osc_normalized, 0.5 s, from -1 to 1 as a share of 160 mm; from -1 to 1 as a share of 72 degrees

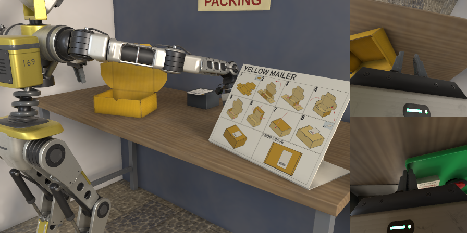R 486 -610 22, -5 -29 -96, 99 -16 0, 2. L 358 138 139, 20 -6 -98, 27 96 0, 26. Base. Camera -771 -1086 438, 81 51 -29, 53 -85 -1

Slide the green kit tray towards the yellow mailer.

[0.040, 0.136, -0.001, 0.000, 0.000, -0.006, 1.00, 0.000, 0.000, 0.000, 0.000, 0.000, 0.000, 0.52, 0.000, 0.000, 0.000]
